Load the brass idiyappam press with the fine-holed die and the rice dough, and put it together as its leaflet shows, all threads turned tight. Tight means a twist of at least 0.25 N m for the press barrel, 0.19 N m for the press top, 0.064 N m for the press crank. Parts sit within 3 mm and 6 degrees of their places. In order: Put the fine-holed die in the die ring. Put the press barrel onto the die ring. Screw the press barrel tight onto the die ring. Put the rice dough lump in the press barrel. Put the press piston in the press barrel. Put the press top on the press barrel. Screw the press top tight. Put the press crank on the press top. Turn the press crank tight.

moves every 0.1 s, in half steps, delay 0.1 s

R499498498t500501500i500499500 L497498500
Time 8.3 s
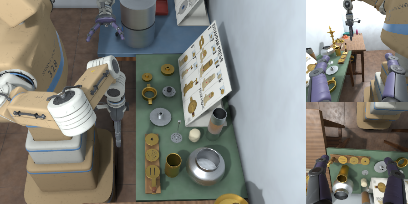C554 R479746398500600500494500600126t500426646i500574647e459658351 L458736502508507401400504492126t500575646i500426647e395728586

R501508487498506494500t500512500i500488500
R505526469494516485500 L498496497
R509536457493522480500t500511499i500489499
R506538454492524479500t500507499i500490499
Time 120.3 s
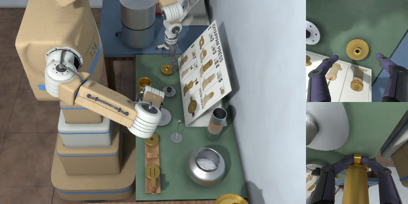C554 R503801463495586552401500490014t500485646i500516646e501710381 L530789518499600500459499591088t500552646i500448647e502693556

Ri500493497
Ri500494498
Rt500505498i500493497
Ri500494498
Rt500504499 L497496500
Ri500493498 L496496498
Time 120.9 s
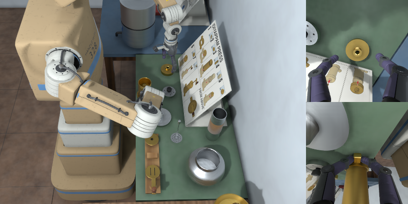C554 R503801463495586552401500490014t500485646i500516646e501710381 L531790518500600500460500592088t500552646i500448647e502694556

hold
Rt500505498i500492497
Rt500504499i500493498
hold
L497506502500498500500
Rt500505498i500492497 L495522503
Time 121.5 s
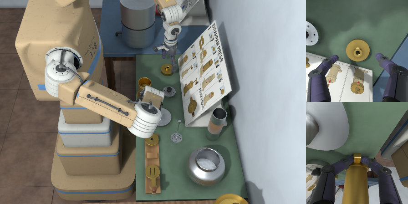C554 R503801463495585552401500490014t500485646i500516646e501710381 L530790518500600500460500592088t500552646i500448647e502694556

Rt500504498i500493497 L495532503
Rt500505498i500492497 L498532504
Rt500504499i500493498 L498528504
L497522502
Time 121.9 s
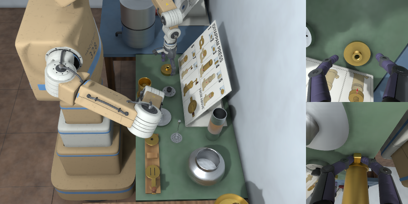C554 R503801463495586552401500490014t500485646i500515646e501710381 L530797519500600501459499591088t500552646i500448647e502699554

L497512500
Rt500505498i500492497 L497504500
Rt500506497i500490496
Rt500504498i500493497
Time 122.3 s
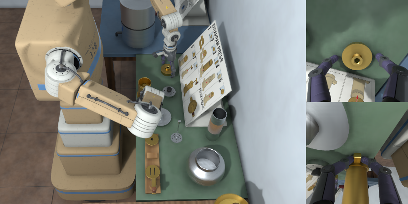C554 R503801463495585552401500490014t500485646i500516646e501710381 L530800519500600501459499591088t500552646i500448647e502701554

hold
Rt500507498i500491497 Lt500486500i500512500
Ri500490496
Ri500489496 Li500512500
Lt500501500i500505500
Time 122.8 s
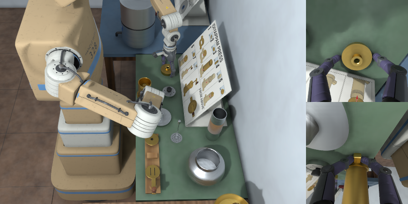C554 R503801463495585552401500490014t500485646i500515646e501710381 L530800519500600501459500591070t500542646i500456647e502701554

Lt500506500i500505500
Lt500498499i500514498
Lt500490499i500523496
Lt500486498i500523495
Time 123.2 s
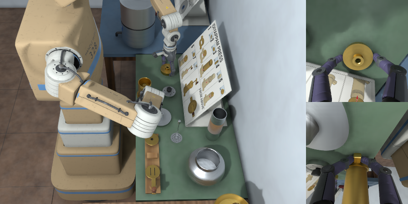C554 R503801463495585552401500490013t500485646i500515646e501710381 L530800519500600501459500591065t500544646i500462646e502701554

Lt500481497i500526494
Lt500480497
Li500526494
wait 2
L498474501e503480498
L497450500
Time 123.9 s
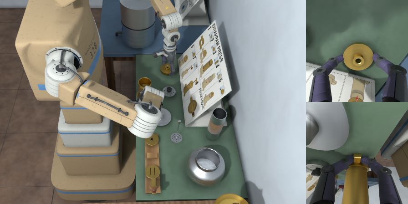C554 R503801463495586552401500490013t500485646i500515646e501710381 L530798519500600500459500591063t500543646i500463646e502699554

L495436496500498500500
L490432490500496500500
Rt500507497 L483430480498492501500
L476432466498488501500
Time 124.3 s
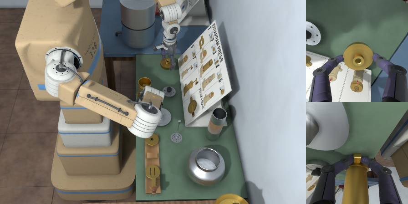C554 R503801463495585552401500490013t500485646i500515646e501710381 L529786517500600500457500590063t500543646i500463646e502692556

L463440445501482502500e503454466
L452446426501476502500e501446443
Rt500508497i500487495 L446454418501472502500e499458437
Rt500507498i500489496 L444458415500472500500e497472434
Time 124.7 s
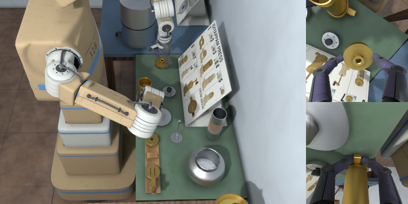C554 R503801463495585552401500490013t500485646i500515646e501710381 L519773501500600500441500581063t500543646i500463646e502680547

L444460415500472500500e492470430
L443460417498472501500e488472432
L446462418498472501500e487482433
L454472429498476501500
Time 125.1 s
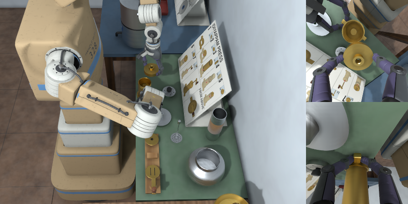C554 R503801463495585552401500490013t500485646i500515646e501710381 L508765485500600500427500569063t500543646i500463646e500675535

Rt500507497 L466496453500484500500
L481516477500492500500
L493514493
L497502500
